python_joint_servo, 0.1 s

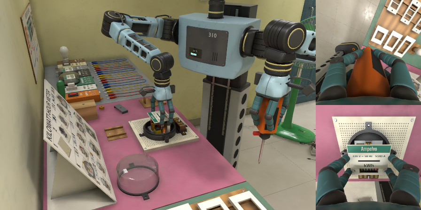R joints 103 23 -112 117 -87 71 29, 353 -35 92, 0 -1 -100, -47 -88 1, 81, tips 19 -47 131, 19 50 131, -19 50 132, -19 -47 132. L joints 101 77 -82 102 -84 107 22, 431 394 258, 0 0 -100, 100 -9 0, 19, tips 19 17 130, 19 -18 130, -19 -17 130, -19 17 130. Torso joints 676. Base. Camera 1070 581 612, -67 -59 -45, -66 75 -1
right.servo_j([1.802, 0.410, -1.947, 2.049, -1.512, 1.234, 0.505])
right.gripper.move(0.081)
right.move_thumb(0.019, -0.047, 0.131)
right.move_index(0.019, 0.050, 0.131)
right.move_middle(-0.019, 0.050, 0.132)
right.move_ring(-0.019, -0.047, 0.132)
left.servo_j([1.758, 1.341, -1.428, 1.788, -1.461, 1.874, 0.381])
left.gripper.move(0.019)
left.move_thumb(0.019, 0.017, 0.130)
left.move_index(0.019, -0.018, 0.130)
left.move_middle(-0.019, -0.017, 0.130)
left.move_ring(-0.019, 0.017, 0.130)
torso.move(0.676)
base.move(0.000, 0.000, 0.000)

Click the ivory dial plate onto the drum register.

right.servo_j([1.785, 0.406, -1.963, 2.043, -1.530, 1.220, 0.505])
right.gripper.move(0.066)
right.move_thumb(0.019, -0.009, 0.124)
right.move_index(0.019, -0.008, 0.115)
right.move_middle(-0.019, -0.007, 0.117)
right.move_ring(-0.019, 0.006, 0.117)
left.servo_j([1.760, 1.336, -1.427, 1.783, -1.460, 1.877, 0.381])
left.gripper.move(0.005)
left.move_thumb(0.017, -0.010, 0.116)
left.move_index(0.021, 0.025, 0.098)
left.move_middle(-0.016, 0.026, 0.099)
left.move_ring(-0.017, -0.026, 0.098)
